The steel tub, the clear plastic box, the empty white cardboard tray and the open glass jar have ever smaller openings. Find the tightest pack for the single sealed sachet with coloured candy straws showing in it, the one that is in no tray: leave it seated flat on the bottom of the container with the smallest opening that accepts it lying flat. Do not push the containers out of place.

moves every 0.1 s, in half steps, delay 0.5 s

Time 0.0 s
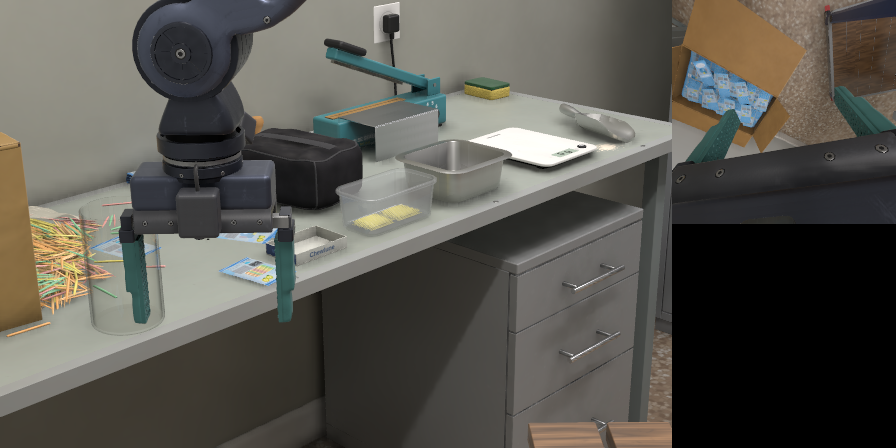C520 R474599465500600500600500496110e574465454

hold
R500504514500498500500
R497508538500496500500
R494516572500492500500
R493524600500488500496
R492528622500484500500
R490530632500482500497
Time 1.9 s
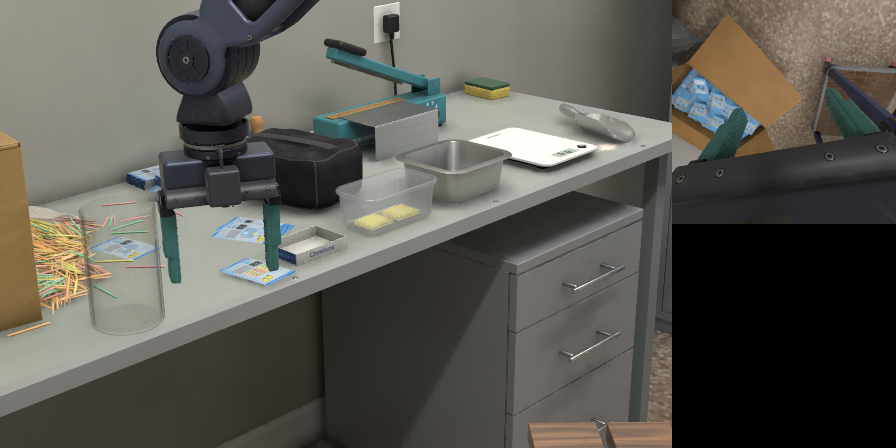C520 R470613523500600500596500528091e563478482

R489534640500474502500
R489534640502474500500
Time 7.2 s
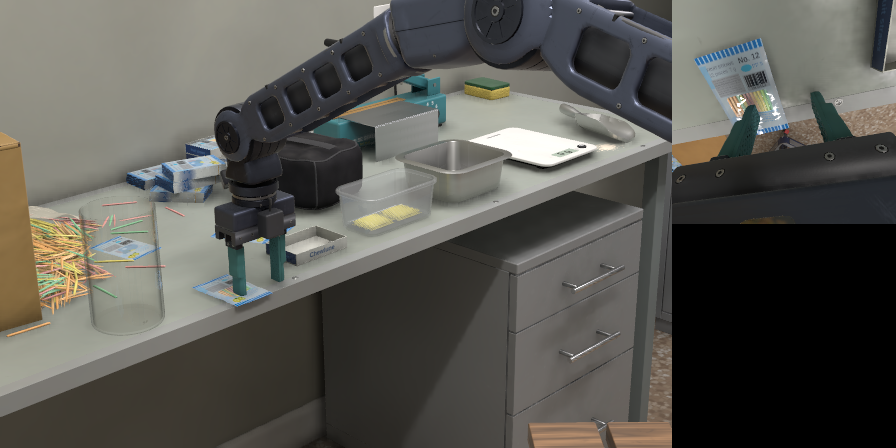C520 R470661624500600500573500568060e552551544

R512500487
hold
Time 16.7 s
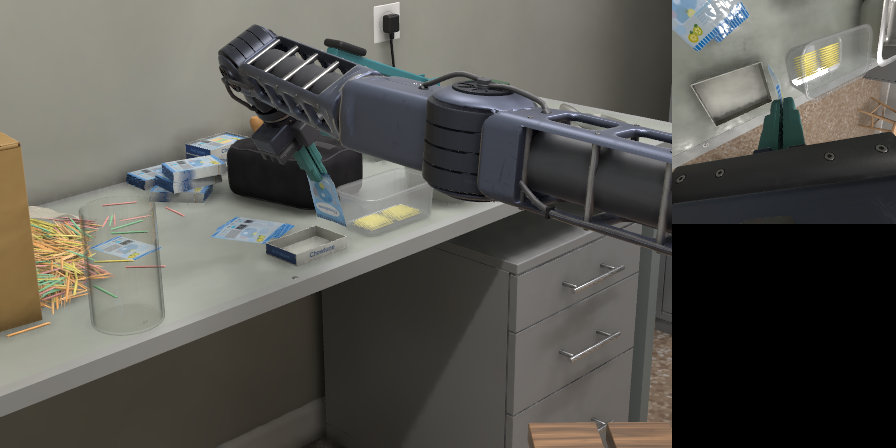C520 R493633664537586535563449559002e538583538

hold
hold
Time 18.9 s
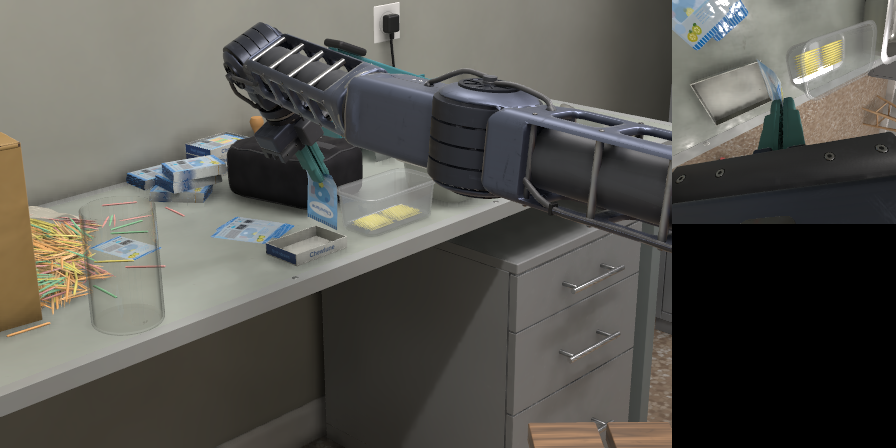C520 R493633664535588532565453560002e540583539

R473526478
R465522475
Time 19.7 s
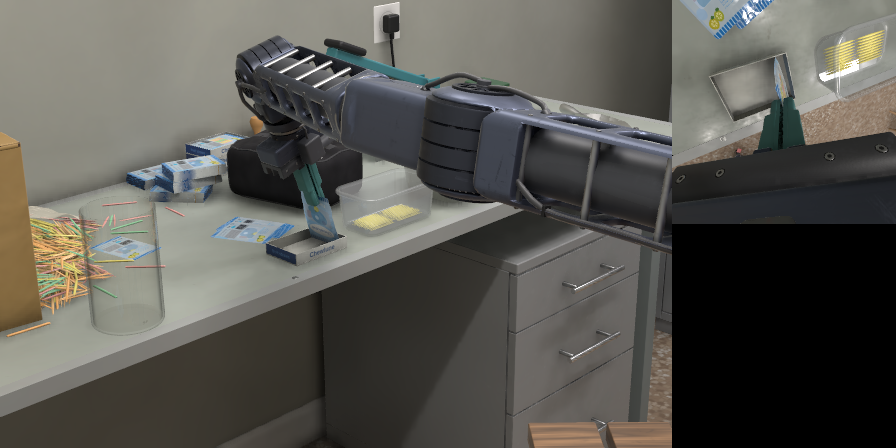C520 R490642660525594524569466564002e537583537

R487528492507500493500
R491528493507500493500
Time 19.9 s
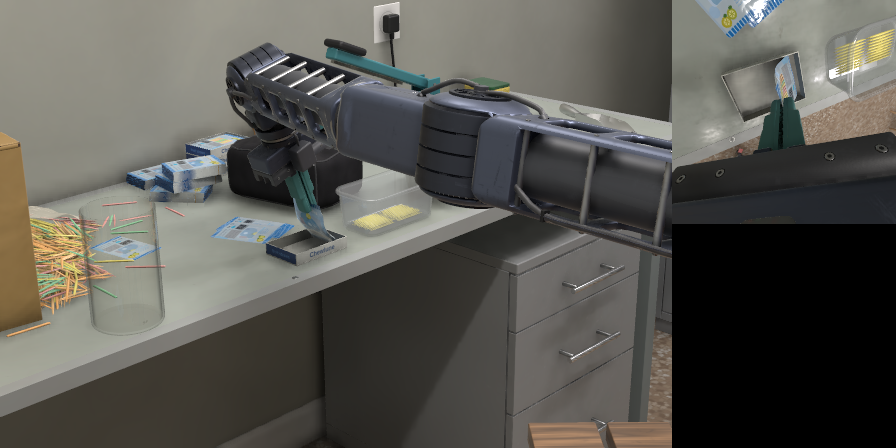C520 R487644658526594524569465564002e537585536

R493528493507500493500
R495526493507500493500
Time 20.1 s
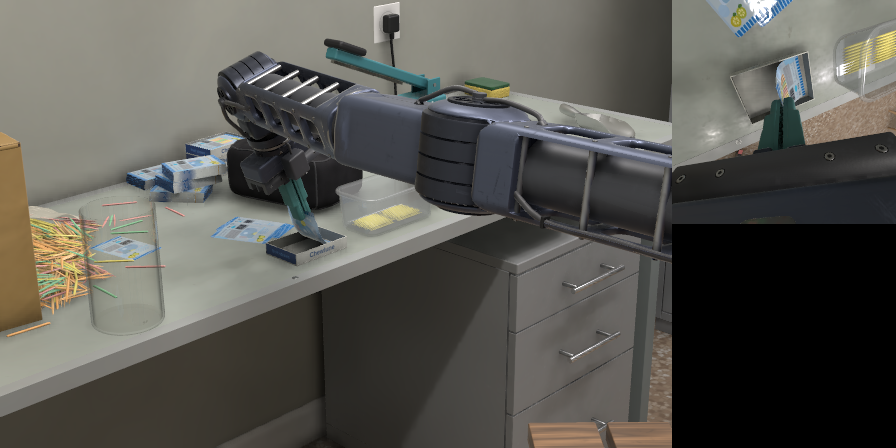C520 R485647656527593525568463563002e536586536

hold
hold
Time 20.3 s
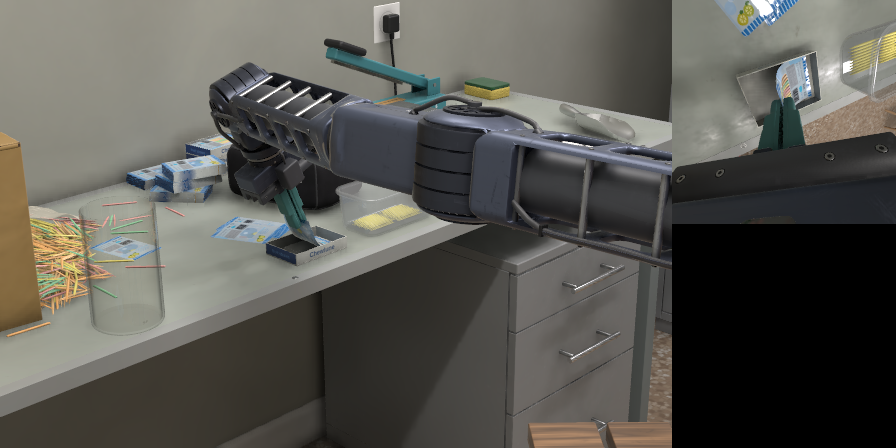C520 R484649655529592527567460562002e535589535

hold
hold
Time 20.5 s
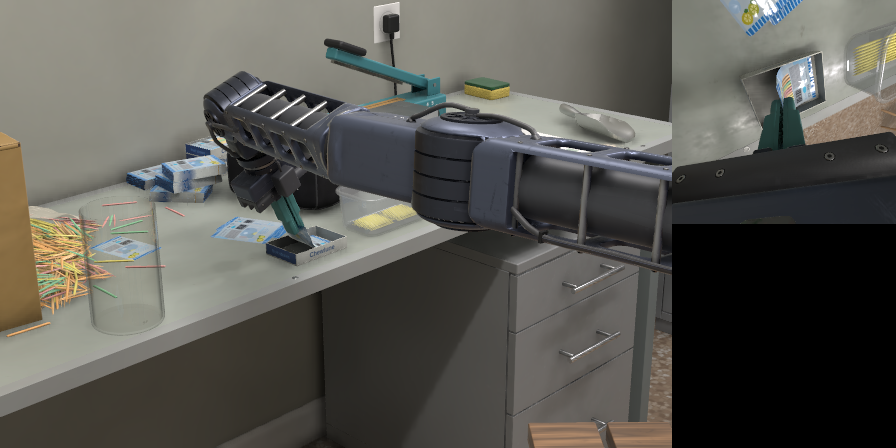C520 R483652655531591529566458562002e535590535

R500506500
R500512500
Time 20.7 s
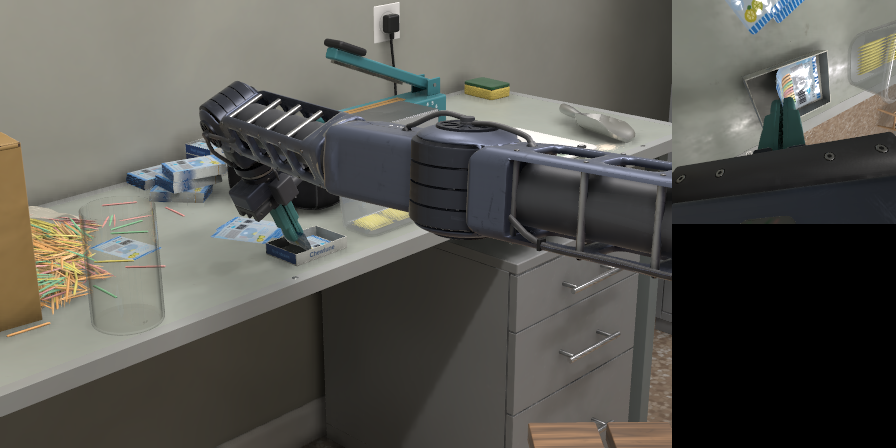C520 R482654654533589530566455561002e534592534

R498516500
R498514500500500500511
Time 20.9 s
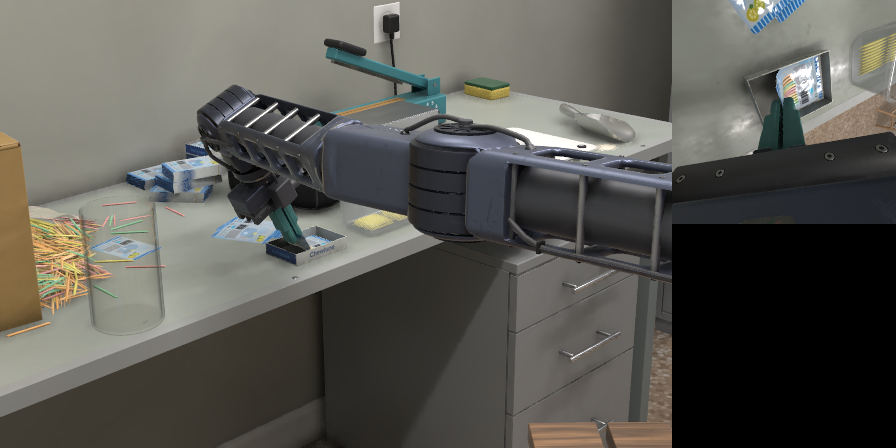C520 R482654654533589531565455561002e534593533

hold
R500504500
hold
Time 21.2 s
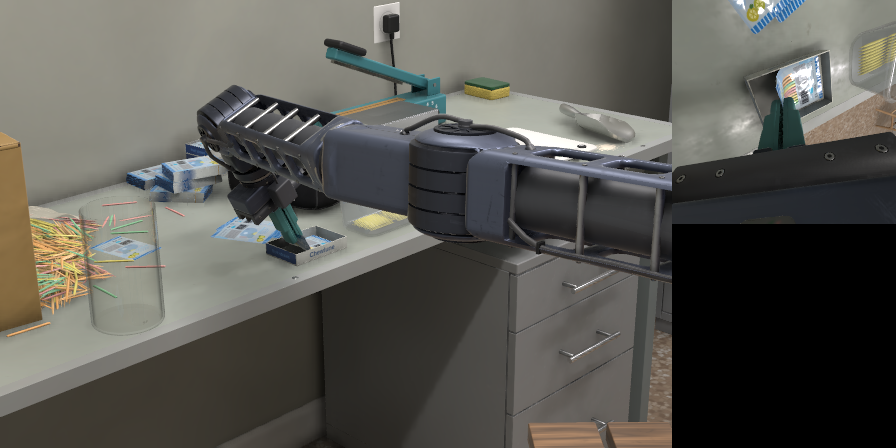C520 R482654654533589531565455561002e534593533

R500498500
R495488495
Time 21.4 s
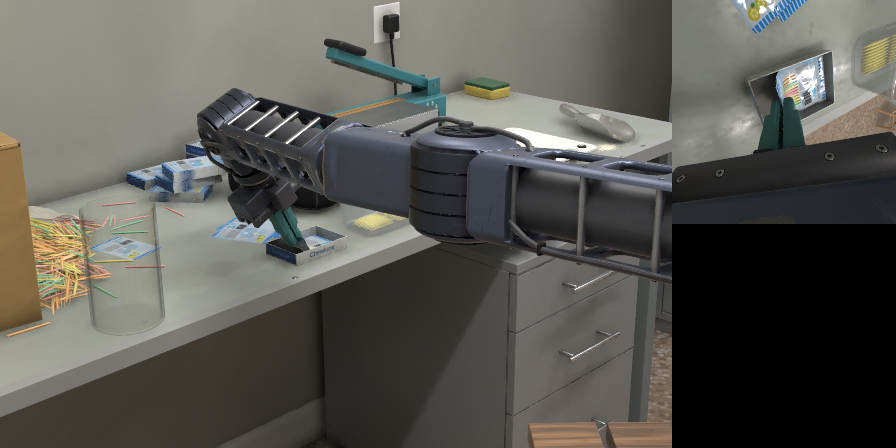C520 R482656654533589531565455561002e534594533

R491474493
R487466488
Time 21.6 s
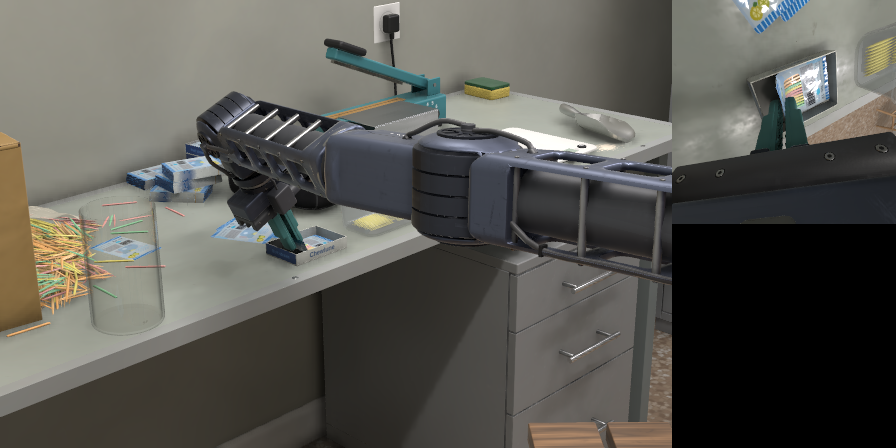C520 R482657654533589531565455561013e535594534

R487464488
R491474491
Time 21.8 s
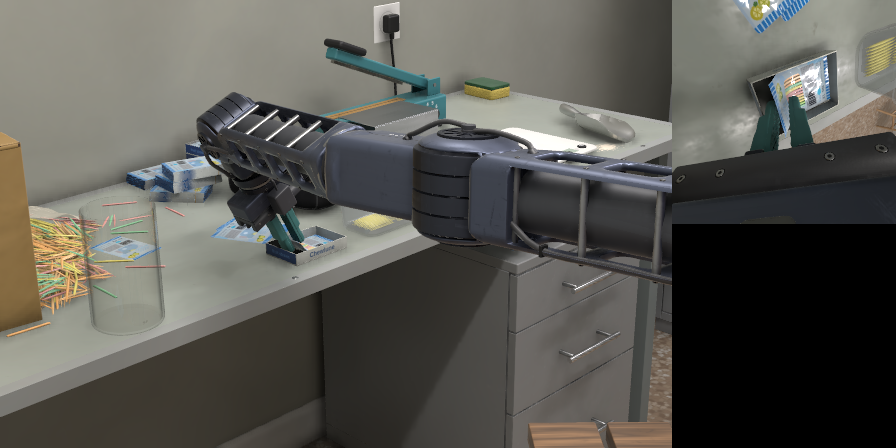C520 R482657654533589531565455561013e535594534

hold
hold
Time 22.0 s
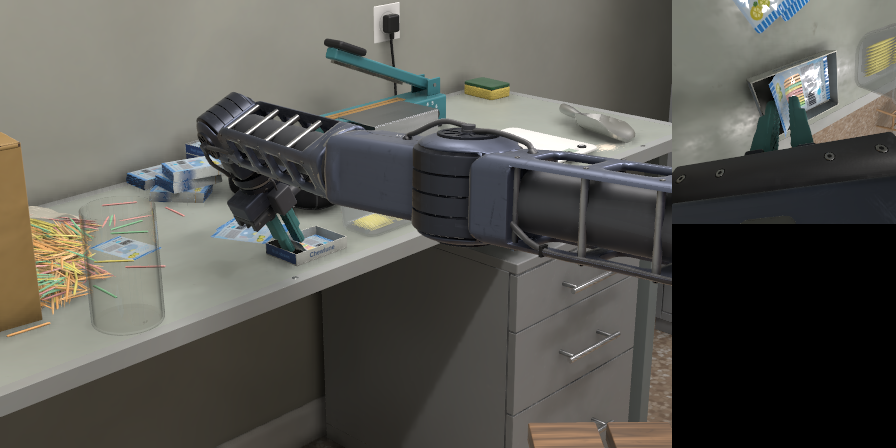C520 R482656654533589531565455561013e535594534

hold
hold
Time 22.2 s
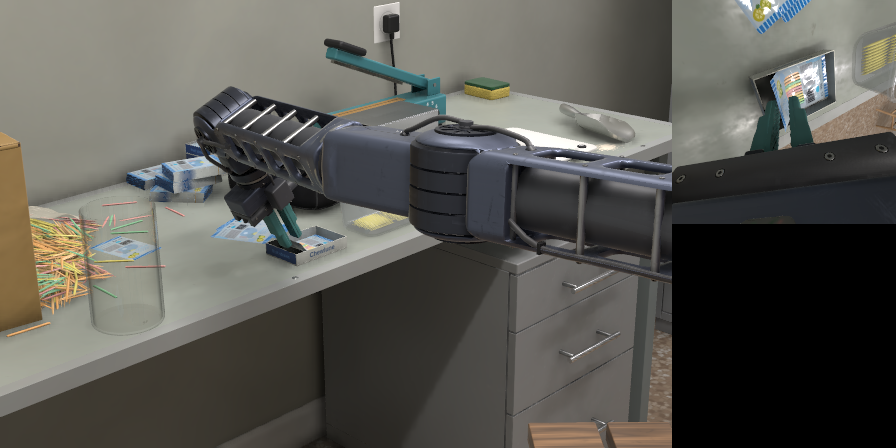C520 R481654653533589531565455561013e534593533

R505510505495500505500
R509522511491500509500
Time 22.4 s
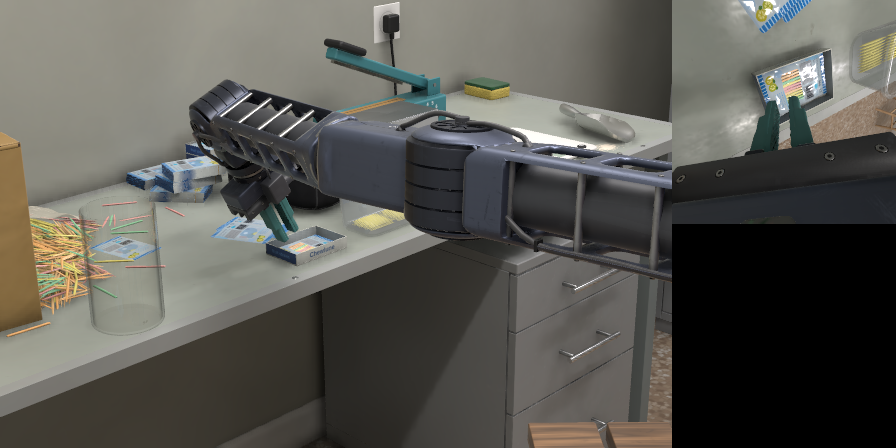C520 R480651652533589531565455561013e533591532

R512534514490500511500
R509538511491500509500
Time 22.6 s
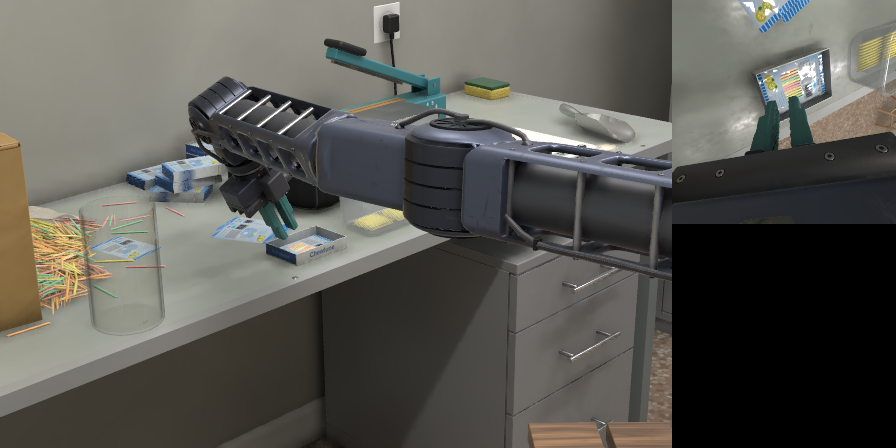C520 R480651652533589531565455561013e532591532

R503534506
R503528504
R500518500
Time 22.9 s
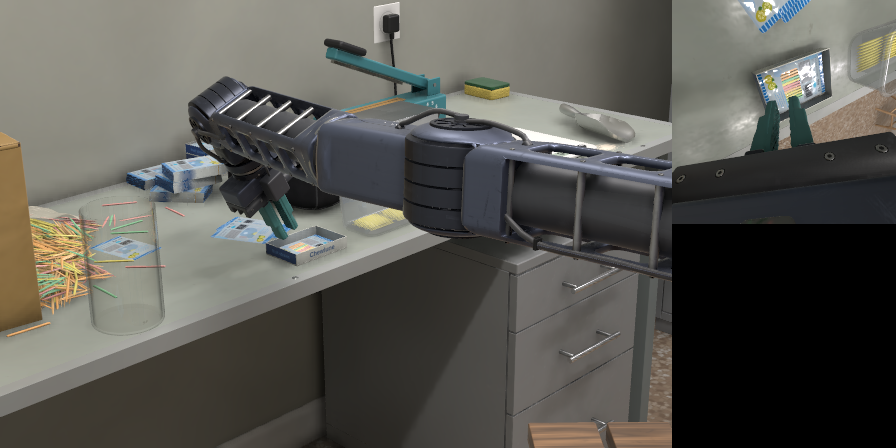C520 R480651652533589531565455561013e533591532

R500510500
R500504500
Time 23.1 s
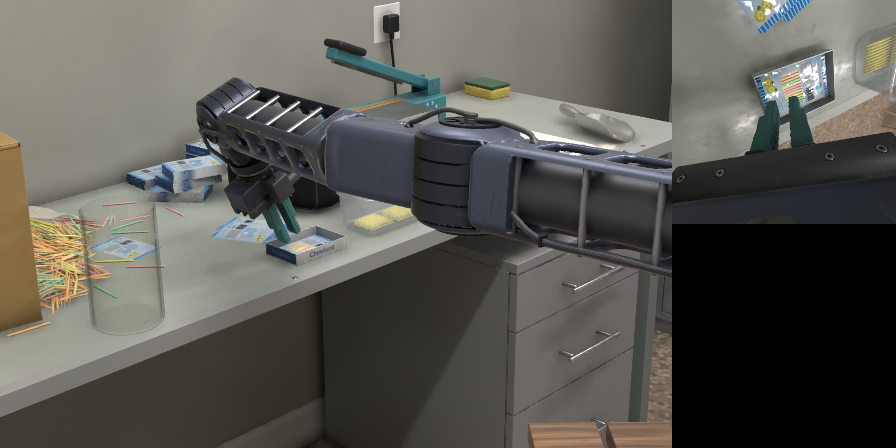C520 R481653654530591528567459562013e536592535

hold
hold
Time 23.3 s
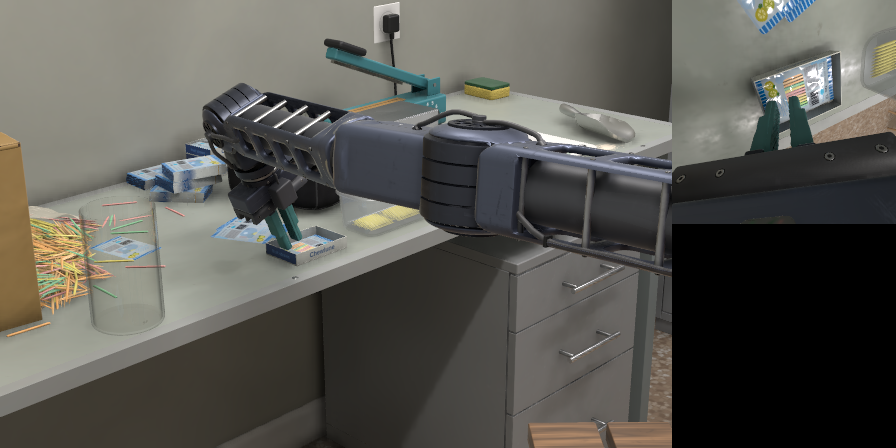C520 R481656654528592526568462563013e538593538

hold
R500476498
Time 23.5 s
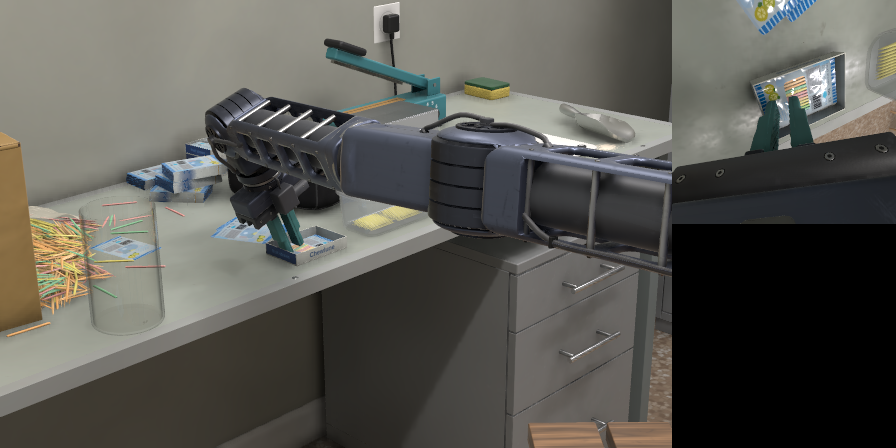C520 R481658654528593526568462563013e540594539

R502450498500500500540
R507420491500500500540
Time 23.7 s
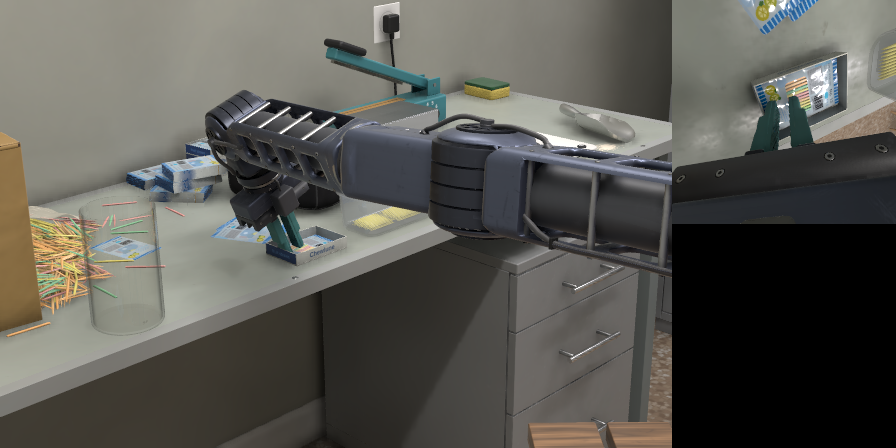C520 R481659654528593526568462563013e540595539

R516404484500500500540
R524398473500500500540
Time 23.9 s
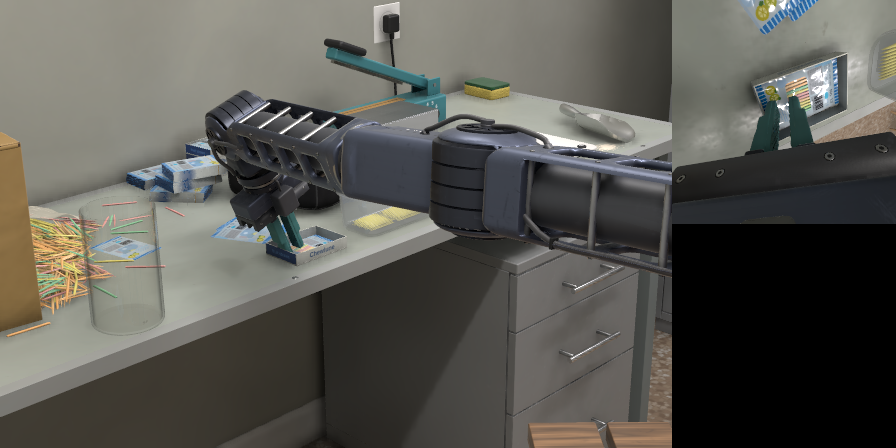C520 R481659654528593526568462563013e540595539

R531404466500500500540
R531418466500500500540
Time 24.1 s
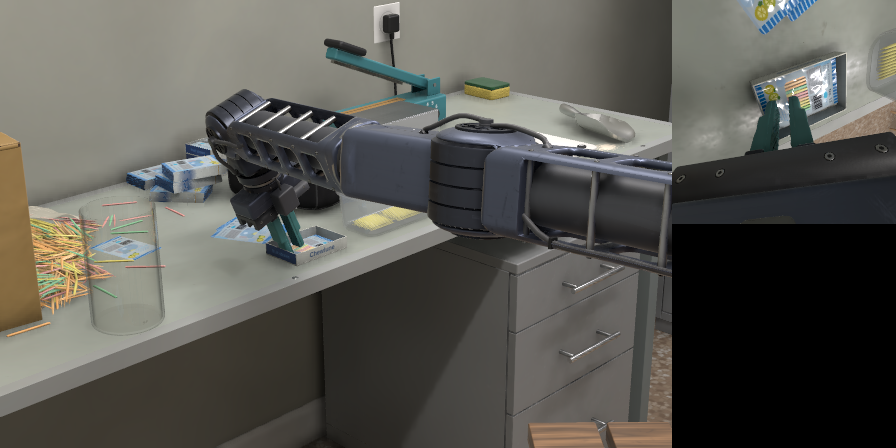C520 R482657654528593525568462563013e540594539

R526432471500500500533
R517456482
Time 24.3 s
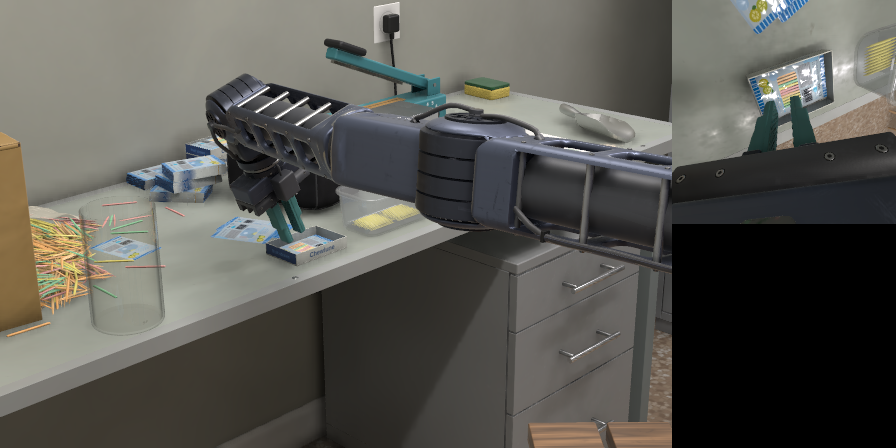C520 R482651654528593525568462563027e536591536

hold
hold
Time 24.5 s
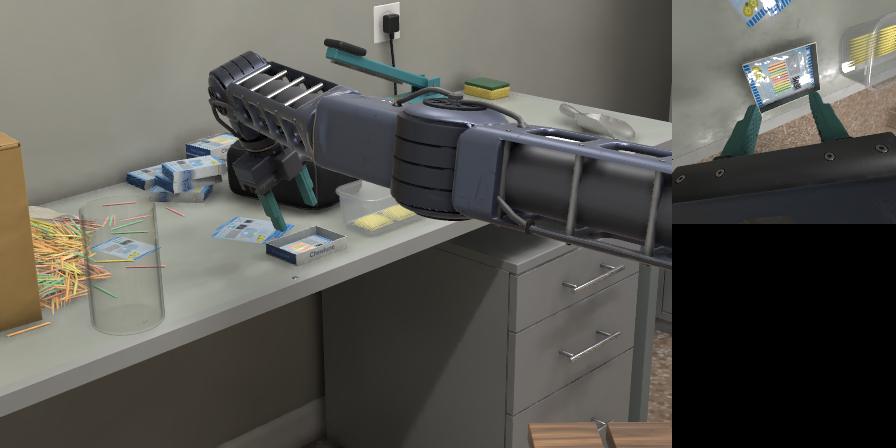C520 R484642652527593526568463563066e530585529

hold
hold
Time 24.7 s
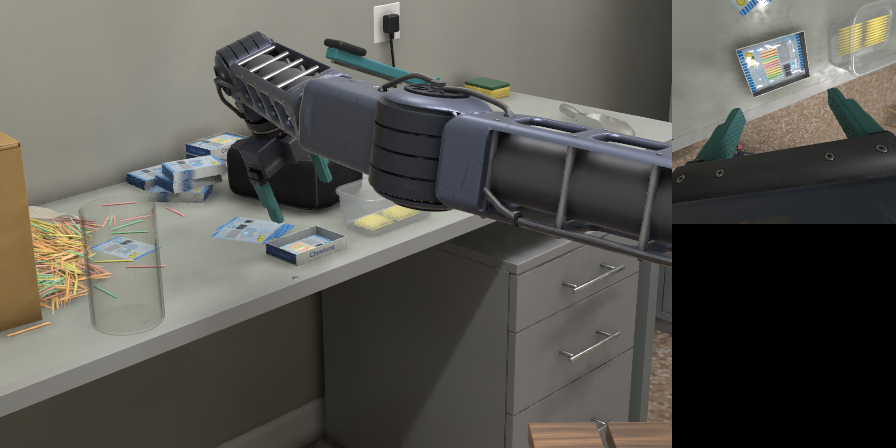C520 R487636649527593525568463563106e524579521

hold
hold
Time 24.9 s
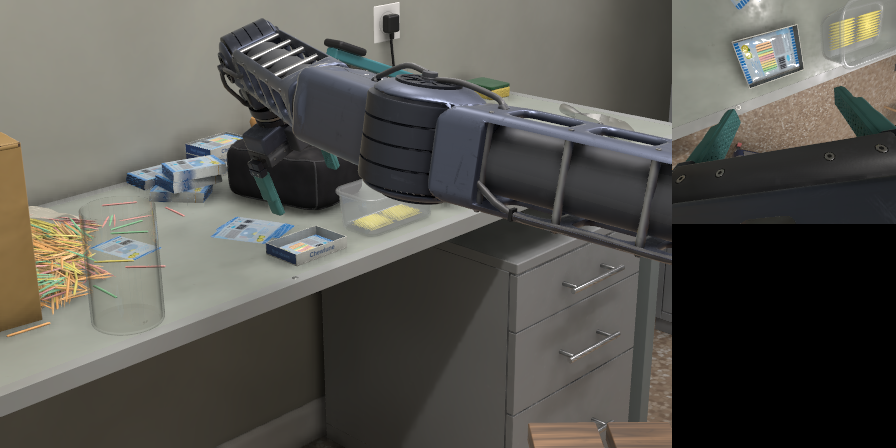C520 R488632647527593526568463563110e521576517

hold
hold
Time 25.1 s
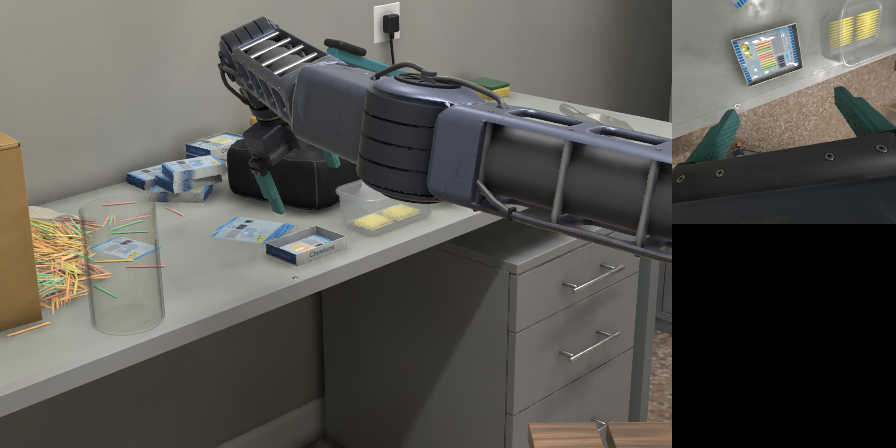C520 R488631647527593525568463563110e521576517

hold
hold
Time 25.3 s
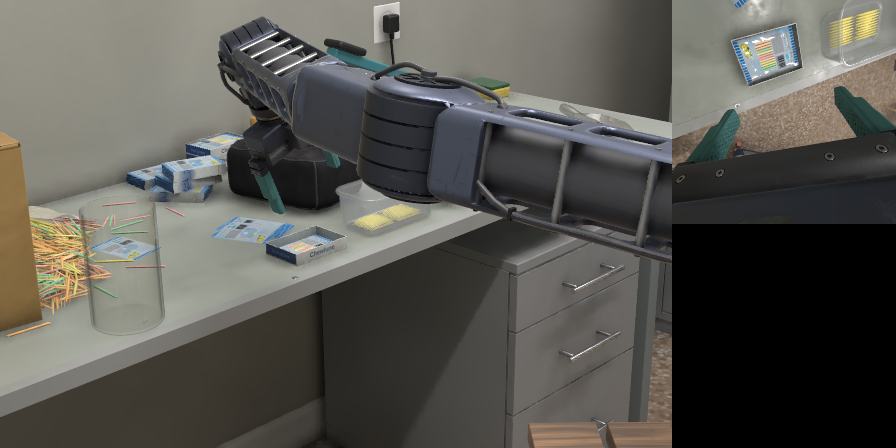C520 R488631647527593525568463563110e521576517

hold
hold
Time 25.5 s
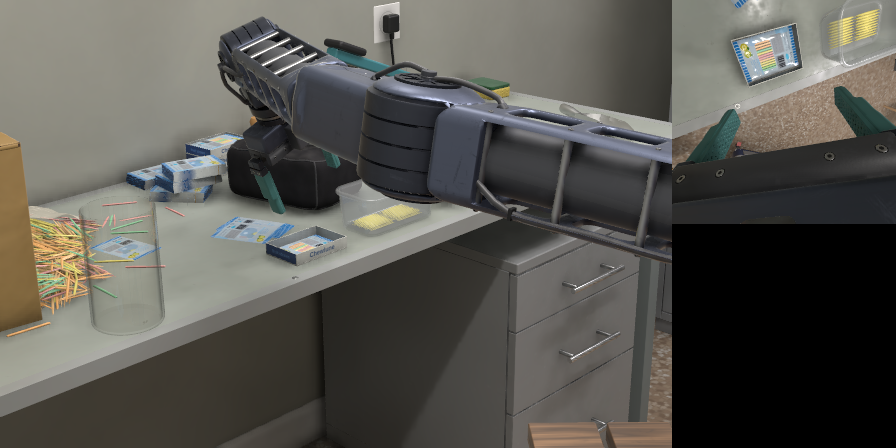C520 R488631647527593525568463563110e521576517

hold
hold
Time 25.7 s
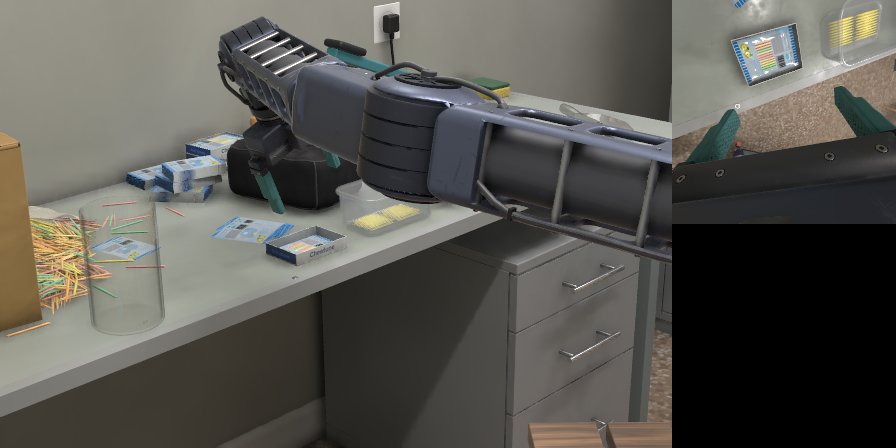C520 R488631647527593525568463563110e521576517

done
